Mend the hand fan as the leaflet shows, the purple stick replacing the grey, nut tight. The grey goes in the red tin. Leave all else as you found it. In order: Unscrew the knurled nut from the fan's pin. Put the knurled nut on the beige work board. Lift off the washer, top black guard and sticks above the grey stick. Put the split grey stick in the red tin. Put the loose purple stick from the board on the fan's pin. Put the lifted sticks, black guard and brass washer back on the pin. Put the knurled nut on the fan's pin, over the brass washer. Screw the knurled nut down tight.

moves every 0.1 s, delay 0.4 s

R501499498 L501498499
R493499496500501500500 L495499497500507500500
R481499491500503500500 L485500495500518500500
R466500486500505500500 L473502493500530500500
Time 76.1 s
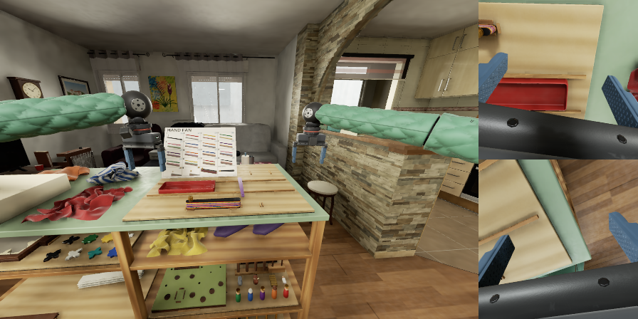C517 R578559425500600500599500487110e645522318 L417553384500600500401500513110e328519296

R457500483500506500500e485497511 L465503490500539500500e486521487
R452501481500506500500e482495512 L462503489500543500500e485522484
R452500480500507500500e481496513 L462503489500544500500e487523484
R452502480500507501500e479497514 L462503490501545501500e487524484
R453501481500507501500e477496514 L464503491501543501500e488522485
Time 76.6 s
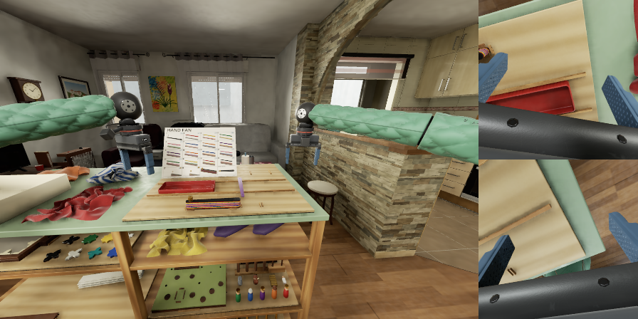C517 R564559420500600500598499480110e641520320 L406554382500600500415500553110e322527291

R452501480500507501500e475495515 L469503491500536501500
R451501480500506500500e473496516 L478501493500526500500
R451501480500506500500e471496517 L488499496500515500500
R450501480500507501500e469495516 L496499498500506501500
R452501481500507501500e468495515
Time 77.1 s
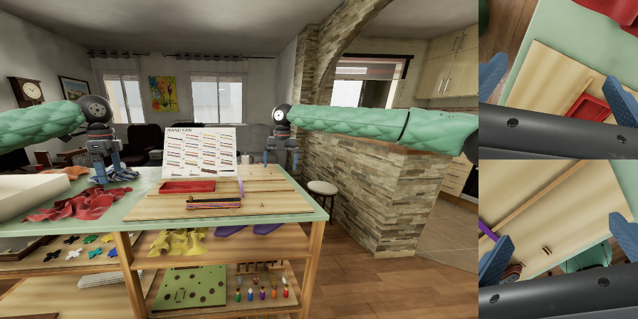C517 R540560411500600500595500469110e634516324 L388556377500600500473500596110e316539282

R452501480500507500500e466496516
R452501480500507500500e464495516 L501497499500500500500
R450501480500507501500e463495515
R452501481500507501500e463496514
R451501480500507501500e460496513
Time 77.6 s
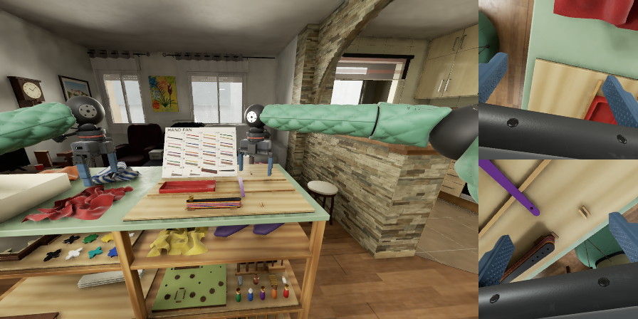C517 R510562399501600500590499455110e618511332 L383557376500600500492500600110e315542278

R451501480500507500500
R451501480500506500500
R452500481501506501500
R454500481501507501500e458496508
R462500483500506501500e462496506
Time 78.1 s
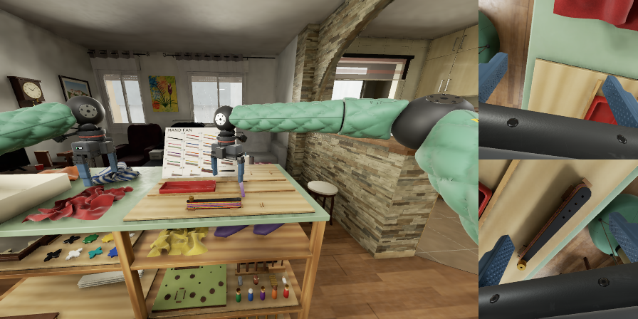C517 R486563390500600500583500445110e603507336 L383557376500600500492500600110e315542279

R472500487500504500500
R484499492
hold
R501498499500500501500
hold
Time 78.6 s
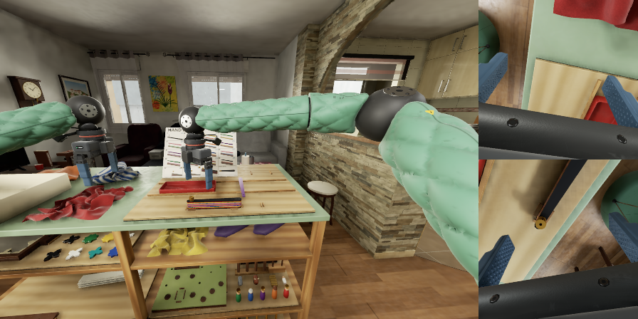C517 R462564381500600500576500435110e583503339 L384557376500600500492500600110e315542279

hold
hold
L501498498
R501497498 L501497497
R502497498
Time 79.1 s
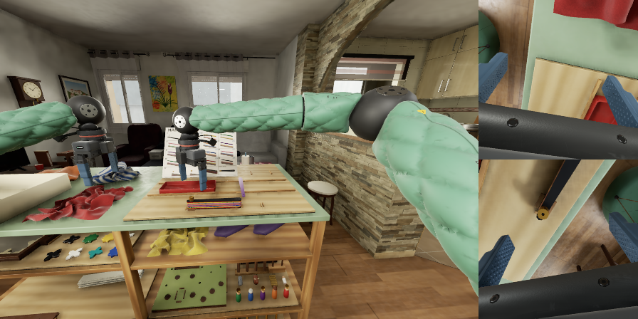C517 R459564380500600500576500435110e579502340 L384557376500600500492500600110e315542279

hold
hold
hold
R497507502500510500474 L501498499
R494516506500519500460
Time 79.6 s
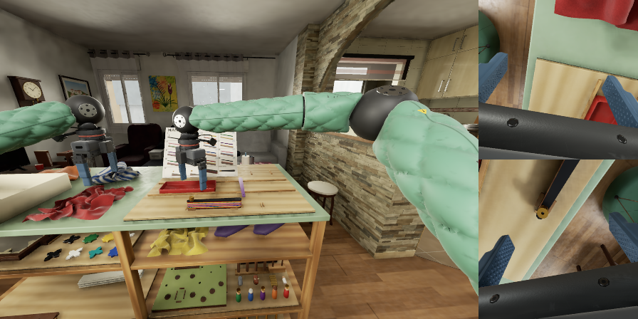C517 R459564379500600500576500435110e580502340 L384557376500600500492500600110e315542279

R492524508500524500460
R492528508500525500460e480507506
R495524505501516500460
R499516501501506500471
R501507499
hold
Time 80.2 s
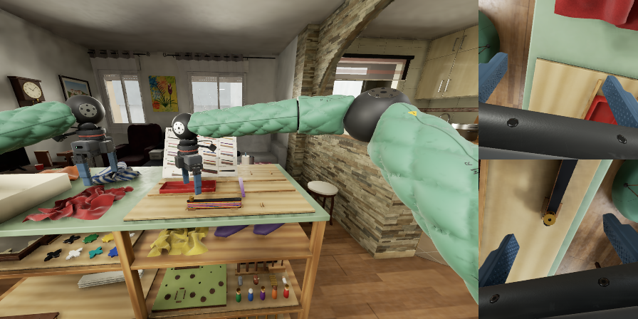C517 R456572383500600500554500416077e574504341 L384557376500600500492500600110e315542279

hold
hold
R500504499500500500485
R501508499500500500460
R501506499
